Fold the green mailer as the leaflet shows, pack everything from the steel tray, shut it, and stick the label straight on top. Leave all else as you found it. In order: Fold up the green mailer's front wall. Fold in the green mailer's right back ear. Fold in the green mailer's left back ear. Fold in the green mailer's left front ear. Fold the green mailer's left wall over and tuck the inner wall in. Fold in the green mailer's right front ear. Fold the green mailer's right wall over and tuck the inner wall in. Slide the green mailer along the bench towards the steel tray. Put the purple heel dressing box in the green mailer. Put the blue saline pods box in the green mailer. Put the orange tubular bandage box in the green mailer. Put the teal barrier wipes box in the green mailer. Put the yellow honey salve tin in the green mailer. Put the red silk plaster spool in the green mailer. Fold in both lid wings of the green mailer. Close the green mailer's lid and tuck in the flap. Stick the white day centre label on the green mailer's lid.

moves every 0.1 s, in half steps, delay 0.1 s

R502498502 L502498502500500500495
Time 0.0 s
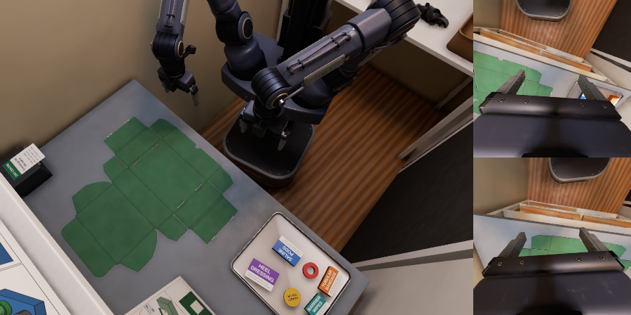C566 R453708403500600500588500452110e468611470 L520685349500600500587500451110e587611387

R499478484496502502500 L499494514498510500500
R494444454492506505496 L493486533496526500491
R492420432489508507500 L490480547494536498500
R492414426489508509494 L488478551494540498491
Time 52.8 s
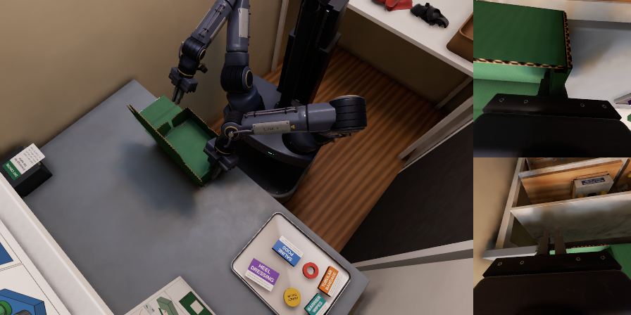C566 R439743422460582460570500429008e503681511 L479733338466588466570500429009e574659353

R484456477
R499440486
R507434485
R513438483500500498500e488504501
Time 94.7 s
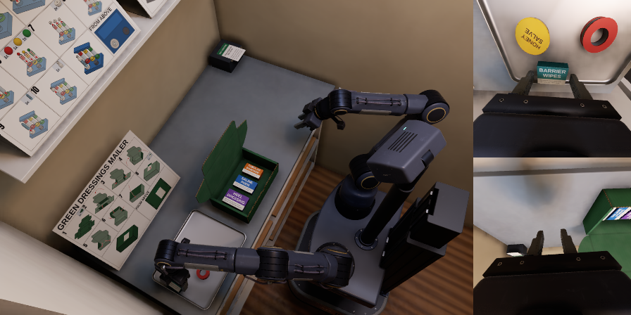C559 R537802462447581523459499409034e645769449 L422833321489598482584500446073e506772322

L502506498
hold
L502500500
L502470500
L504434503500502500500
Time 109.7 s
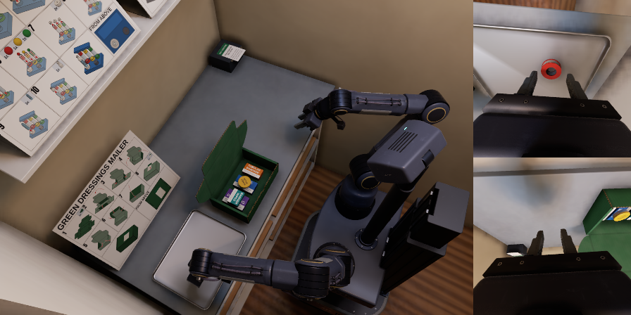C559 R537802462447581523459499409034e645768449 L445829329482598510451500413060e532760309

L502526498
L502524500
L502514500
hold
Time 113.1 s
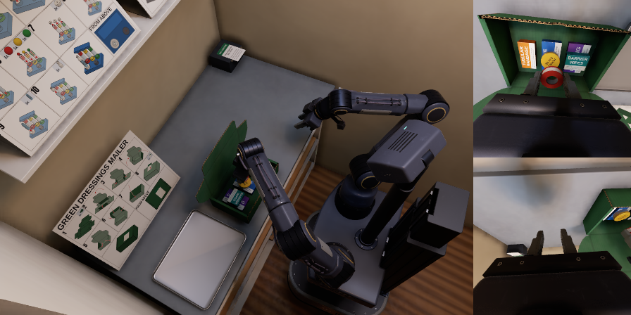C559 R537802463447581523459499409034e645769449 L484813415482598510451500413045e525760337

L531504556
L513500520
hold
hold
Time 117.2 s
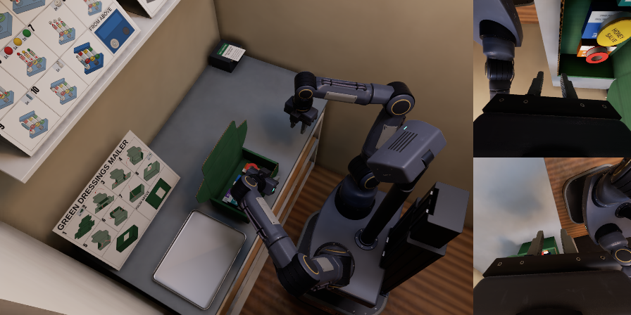C559 R536797451495600494577500436034e615757451 L511813412543572554421501561035e525763312

L504498499
L502498498500500500500
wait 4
L502500500
hold
hold
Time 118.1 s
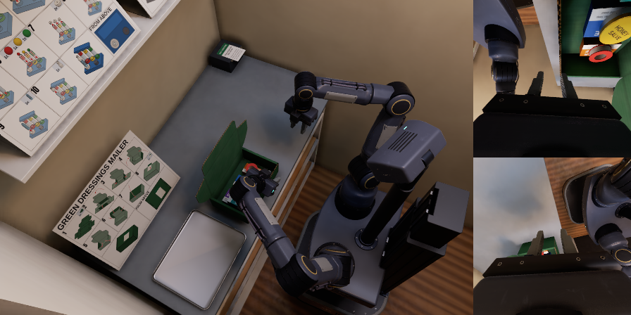C559 R536797451495600494577500436034e615757451 L512814412544572554422500563035e524763312

hold
R502494498 L502494500
R502482498e500484500 L502482500e498486500
R500466500e500466500 L502466498e498468500
R500452500e498454500 L500452498e500456500
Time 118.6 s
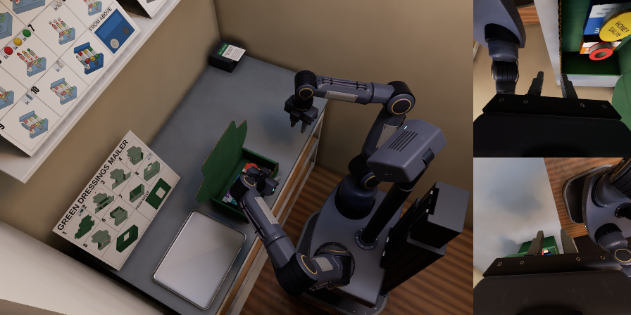C559 R536794451495600494577500436034e615756451 L512811412544572554422500563035e524762312

R502444498e496454499 L502444498e502454500
R502446498e498456500 L502446500e500456500
R502454498e498456500 L502454500e500456500
R502458500e500456500 L500458498e498456502
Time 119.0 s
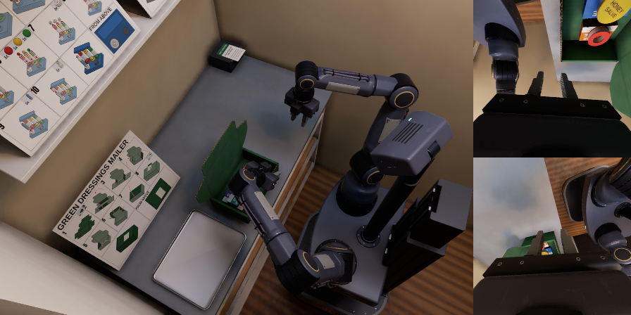C559 R536785451494600494577500436034e614747451 L512801412544572554422500563035e524753312

R502458500e500456500 L502458498e500456500
R502466498e502458500 L502466498e498460500
R502480498e502468500 L502480498e496470499
Le498486500
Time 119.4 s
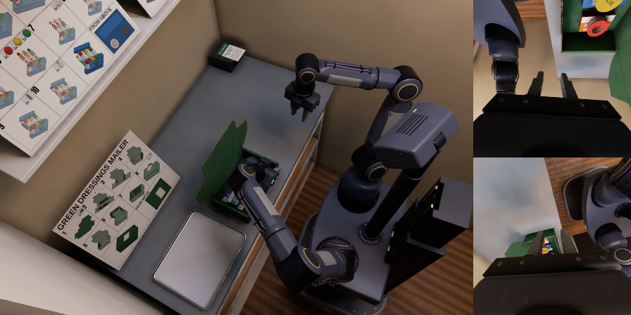C559 R536776451495600494577500436034e615738451 L512793412544572554422500563035e524744312

hold
hold
hold
hold
B502506505
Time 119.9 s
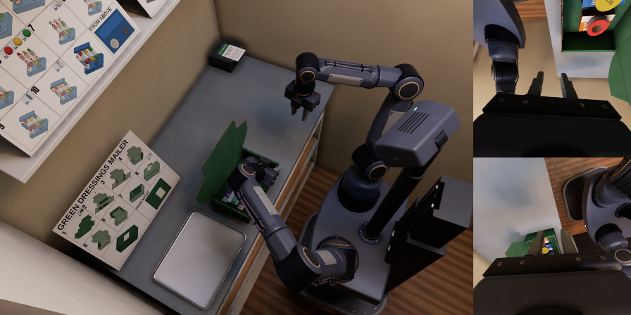C559 R536776451495600494577500436034e615736451 L512793412544572554422500563035e523742312

B506519517
R497498495500500500500 B511534532
B514545542
R499498496 B515550546
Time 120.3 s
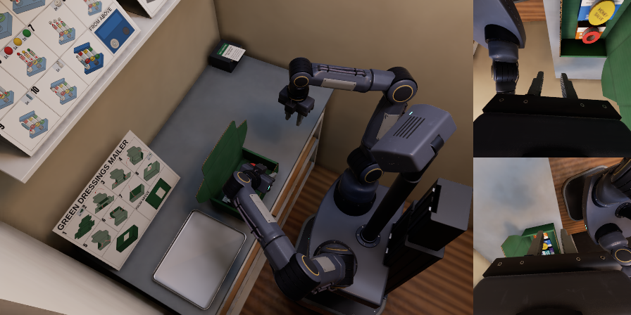C559 R528776444495600493580500440034e606736446 L506793403541572555420500560035e521742303

B513545542
B510535533
B506519518
hold
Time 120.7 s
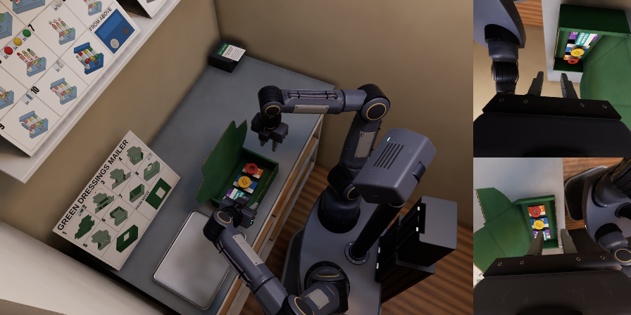C559 R507776419496600493587500450034e585736432 L490793376535572560413500550035e518742280

hold
hold
hold
hold
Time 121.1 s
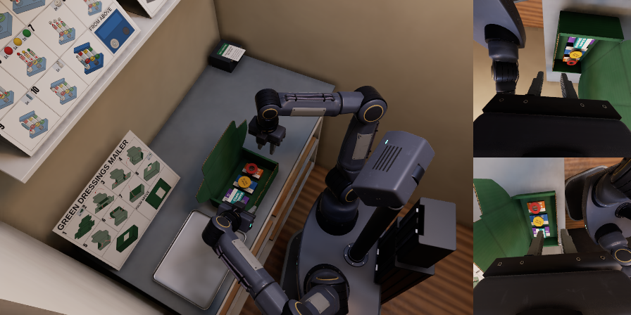C559 R506776418496600493587500451034e584736431 L489792375534572560413500549035e518742278

hold
hold
R497500544 L463474504
R489500587 L424450507
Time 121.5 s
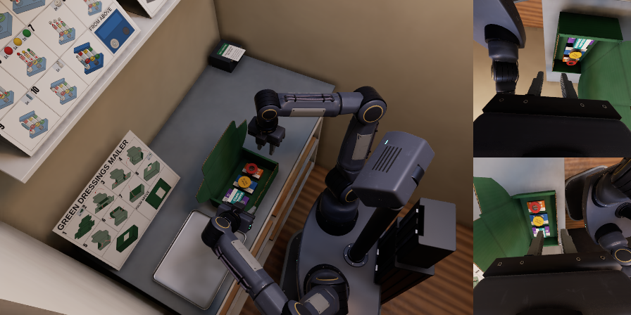C559 R506776418496600493587500451034e584736431 L489792375534572560413500549035e518742278

R485502613 L401440510
R482502606500498500500 L405444510
R469506600 L402454518
R450510591 L398470527
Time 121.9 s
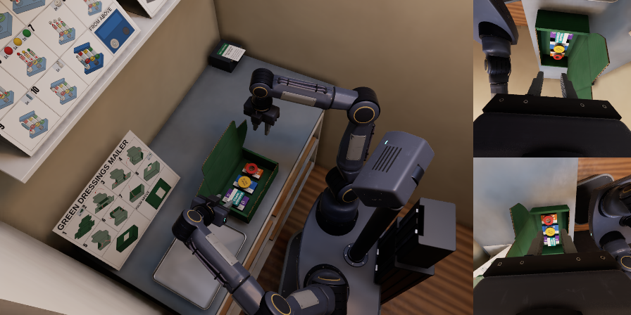C559 R502776438496600492587500451034e580736430 L471782376534572560413500549035e505747284

R429516573 L400496540
R421520558 L409510547
R446514531 L444512533
R482504509 L482504511
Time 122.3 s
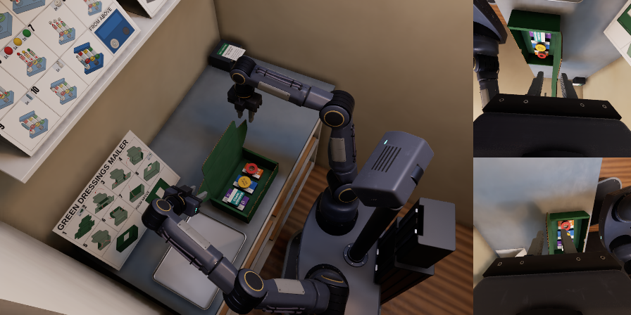C559 R487780455497600492587499451034e562736429 L448780385534572560413501549035e488758301

L502496498502498502500
hold
hold
hold
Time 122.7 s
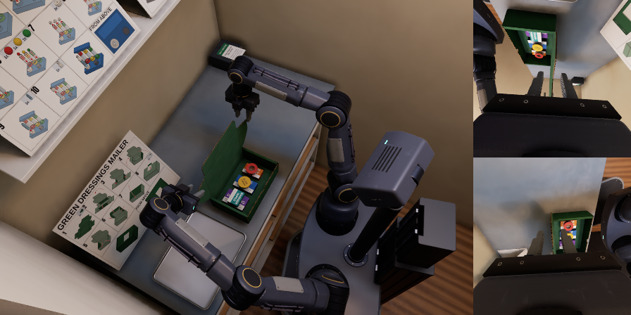C559 R486780456496600492587500451034e559737429 L447780386533572561412500548035e487760303

R502498498
R503496496
L505498497
hold
hold
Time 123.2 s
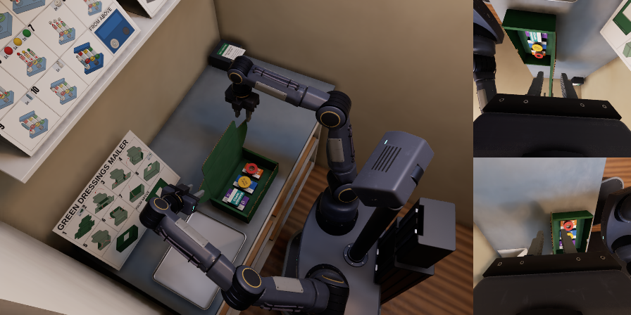C559 R486780455496600492587500451034e559737429 L447780386533572561412500548035e487759303

R502498498
hold
R502512498500500500495 L500512500500500500496
R502538498 L500532500
R504558501500500500490 L500546500500500500493
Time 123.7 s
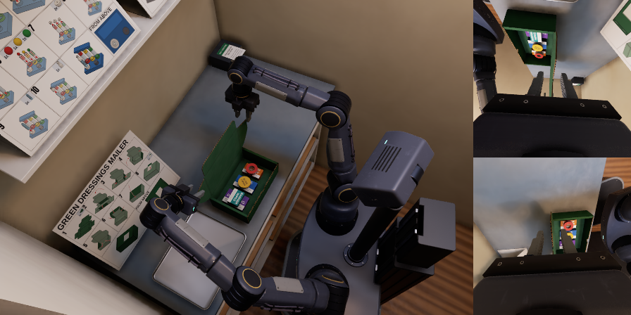C559 R486780455496600492587500451034e559737429 L447780385533572561412500548035e487759303

R504562501500502500500 L500550500
R504548501 L500550500500502500497
R502522498 L500550500
R502504498500500500476 L500540500500500500476
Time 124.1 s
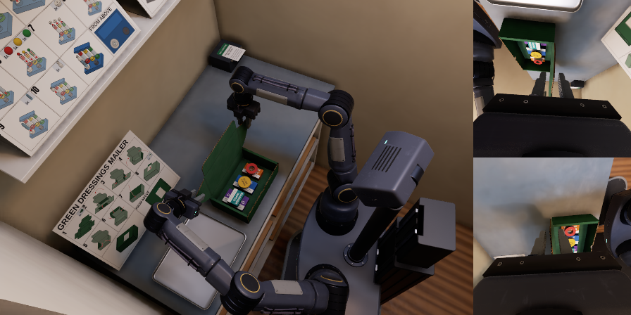C559 R486793456496600492587499451024e561737429 L447791386534572560413500549025e486761300

hold
L502502498
hold
R503498496500508500500 L505498497500494502500
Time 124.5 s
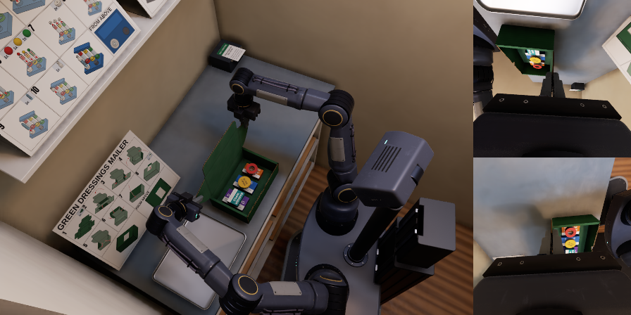C559 R486793456496600492587499451002e561737429 L447796386534572561413500549002e485762298

R507498493500520500500 L511498496500480500500
R514498490502536502500 L517498493500464500500
R519498485500550500500 L524498492500450500500
R520498479500562500500 L530498493500438500500
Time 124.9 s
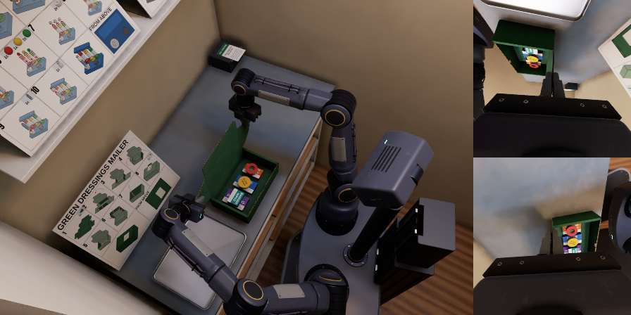C559 R488793455495600493579500439002e564736429 L448796385525572565407500537002e490757293

R520498475502568502500 L533500495502432502500
R519498471501572504500 L535500498501430504500
R516500468501574504500 L536502502502428502500
R512500467499570506500 L534502504502432502500
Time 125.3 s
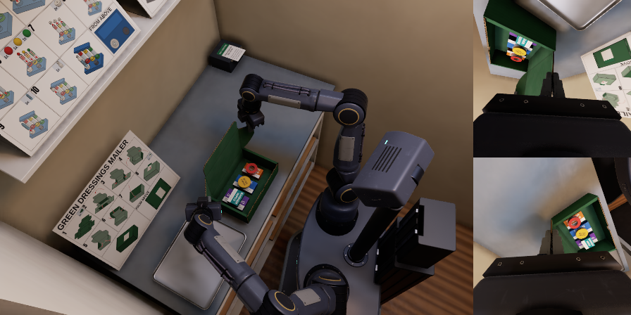C559 R492794450490600497543502410002e572735429 L454797384492571570401498490002e510744285

R511500471501560506500 L530504505502442502500
R509500473501552506500 L527504507504448503500
R506502477501546508500 L525504506505454505500
R506502479501544508500 L523506506505458505500
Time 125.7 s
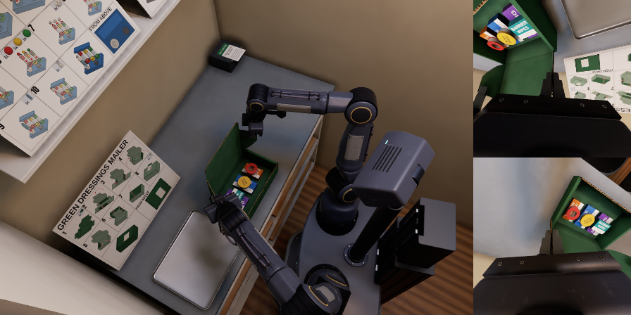C559 R494794445486599503500503400002e579736430 L460797386460568561415497447002e527736287

R506502479501542508500 L521506508506460503500
R504502478500542510500 L519506509508460503500
R506504479500538512500 L519508507509462506500
R505506481502536514500 L519510505509466508500
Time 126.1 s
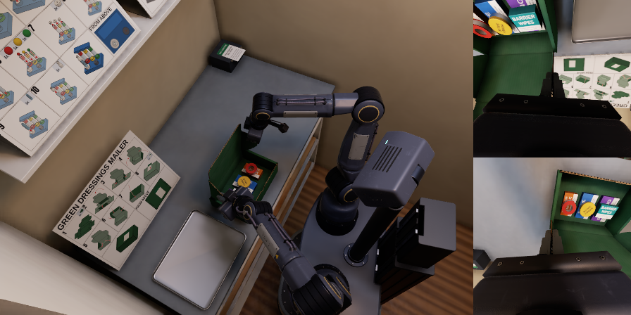C559 R494795440481598509469503405002e584736431 L464798387440563550435498424002e533734293

R509508481503530517500 L520512503510470510500
R511508482505524519500 L518514501514474513500
R515512482506516523500 L517516497515482517500
R517516485510510526500e551522523 L517518493515490521500
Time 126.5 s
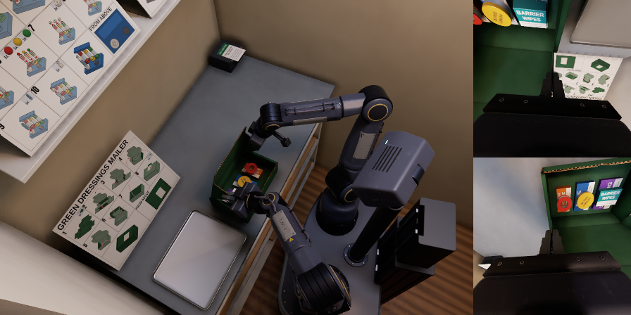C559 R496797437472595517449500414002e590738433 L468800388425553541453501412002e535732299

R519518485512504524500 L516520489512494522500
R518518487512502524500 L514522490512496522500
R516516491510500522500 L512518492511498520500
R511512494508500515500 L509514493508500515500
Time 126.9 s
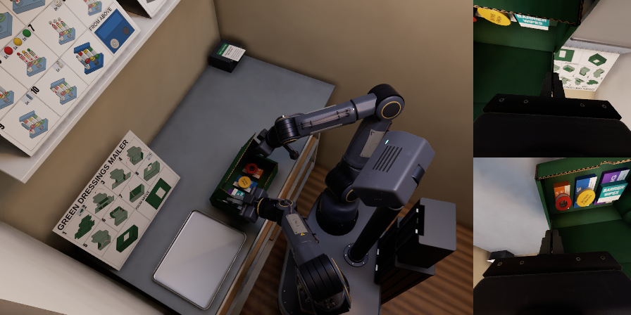C559 R499801434457586526445497416002e600742437 L472804387416535542456503410002e535732305

R507504495 L505508497
R503500496502500502500 L500504498502498502500
hold
hold
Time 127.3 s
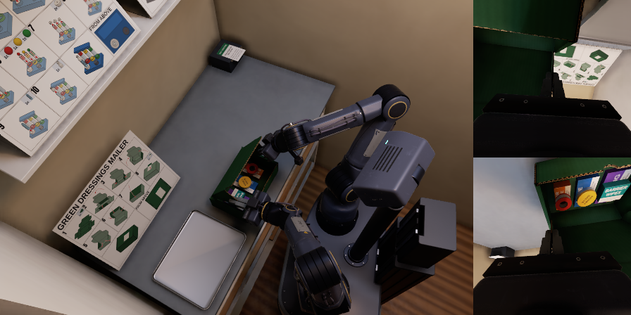C559 R500803433450582529446497416002e604744438 L473805387414527543456503410002e534732308

hold
hold
hold
R500498500
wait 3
R500498498500502500516 L498500498498504500500
R505494497500500500519 L497500495496508501500
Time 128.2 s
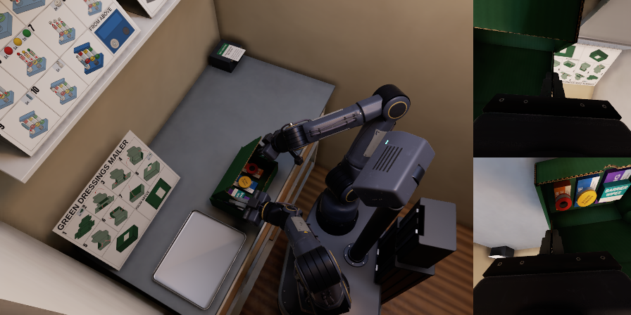C559 R500803433450582529446497416002e604744438 L473805387414527543456503410002e534733309

R520470489500498498500 L499502496496508501500
R535442486503490496528
R531430495506468487500
R518442515513446474523
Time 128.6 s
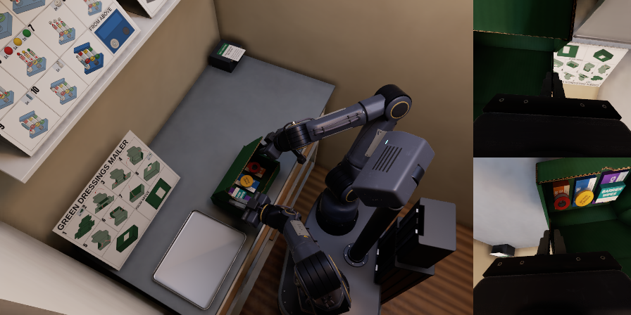C559 R504797432451582529448499415015e607746439 L473805386416527548451502413002e534732306

R507454532517430462500e482500513 L496502497
R502460537519424459509e466490506
R500460538519422459500e456480497
R494460537519422461516
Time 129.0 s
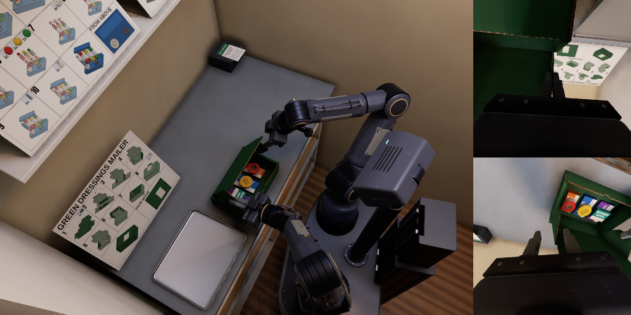C559 R506787438461590517493516402047e605747442 L473805386416527547451501413002e534733306

R474464534515420462500
R451468528510418465521
R428470520506416466500
R417474512503422470512
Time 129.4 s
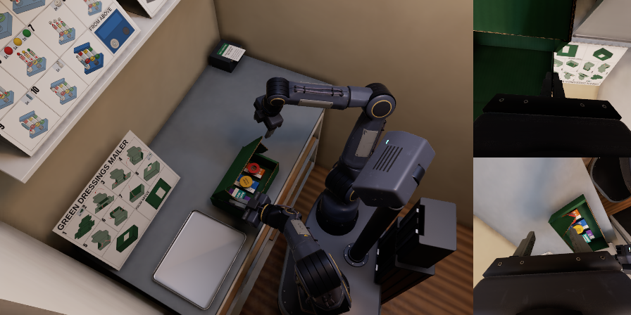C559 R501779445479597509552519417078e589739435 L473805386416527547451501413002e534733306

R418482482500438476500
R429490449497458481500
R447496420496478487500
R463502408495492491500
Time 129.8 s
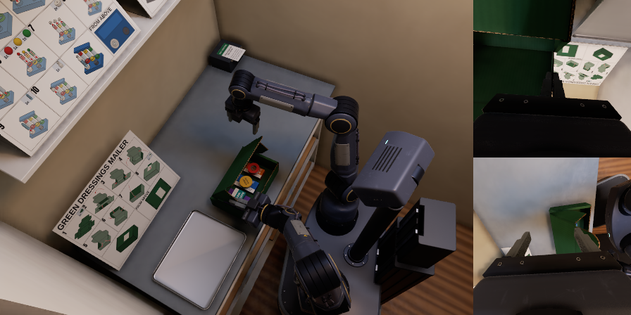C559 R485775442495600503585505448090e561734420 L473805386416527547451501413002e534733306

R487506409497500495500
R508510418
R523520439
R529528460
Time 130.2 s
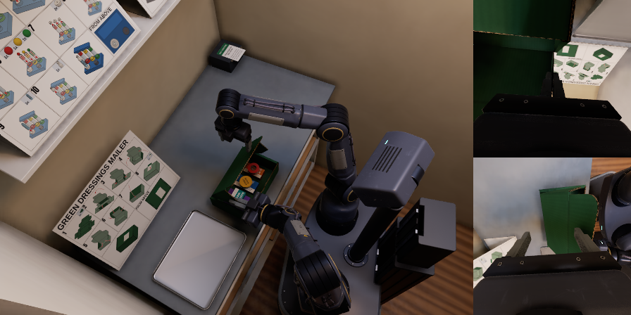C559 R481777424500600500587500451089e557734415 L473805386416527547451501413002e534733306

R527534474498500498500 L498500500
R523536482496500497489
R518540489495500495500
R516542491495500493473
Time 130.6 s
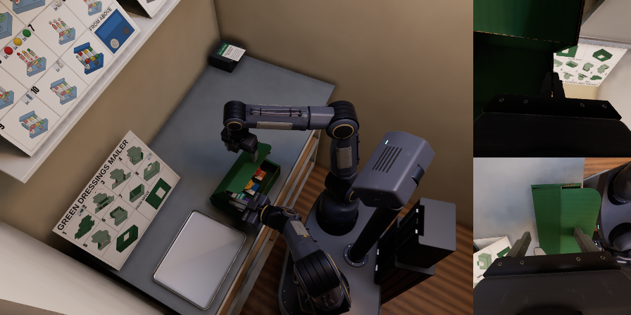C559 R485782418501600500587499451089e562733417 L473806386416526547451502413002e534733307

R509542495495500493500
R502542498497500493485
R500536500497502495500
R500530498499502496500
